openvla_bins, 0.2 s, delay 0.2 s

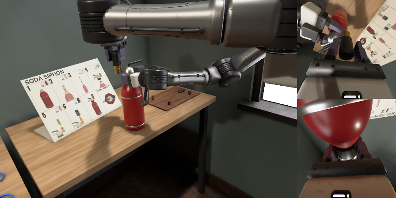R -81 -93 911, -65 -13 75, -74 32 -59, 52. L -132 -168 866, 8 91 41, -92 -10 38, 43. Base. Camera 518, -8 -91 -40

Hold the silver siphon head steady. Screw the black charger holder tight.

128 128 128 128 128 128 118 128 128 128 122 52 94 118 128 128 128
